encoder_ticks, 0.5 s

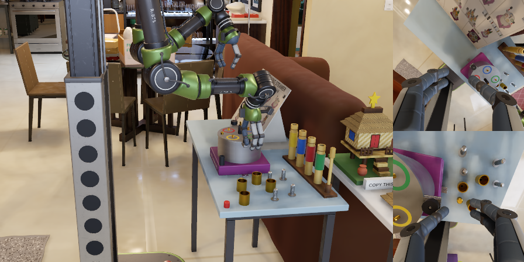R joints -13 2 86 36 -91 84, 445 -79 909, 2 -6 -100, 31 -95 6, 38, tips 0 -26 145, 12 29 146, -12 29 146. L joints 21 -7 131 37 -103 128, 410 278 1121, 0 0 -100, 69 -72 0, 36, tips 0 27 145, 12 -26 147, -12 -26 147. Torso joints 821. Base. Camera 103 -1559 1501, 9 94 -34, 100 -9 1
1900,2069,3024,2460,1015,3008,38,0,-26,145,12,29,146,-12,29,146,2287,1972,3534,2472,880,3505,36,0,27,145,12,-26,147,-12,-26,147,821,0,0,2048

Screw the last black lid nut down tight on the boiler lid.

1838,2054,3045,2462,1046,3062,43,0,-30,146,12,29,146,-12,29,146,2287,1972,3533,2472,880,3505,36,0,27,145,12,-26,146,-12,-27,146,821,0,0,2048
